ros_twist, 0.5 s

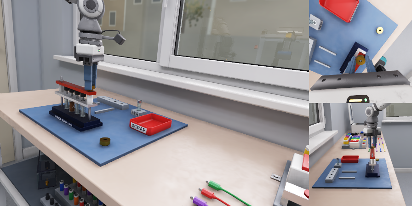R 448 -320 156, 0 0 -100, -82 -57 0, 28. Base. Camera 68 -847 284, 78 57 -26, 61 -79 10

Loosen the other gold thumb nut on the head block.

twist: {linear: {x: 0.000, y: 0.000, z: 0.004}, angular: {x: 0.00, y: -0.01, z: -0.71}}
gripper: {position: 0.043}
cmd_vel: {linear: {x: 0.000, y: 0.000}, angular: {z: 0.000}}
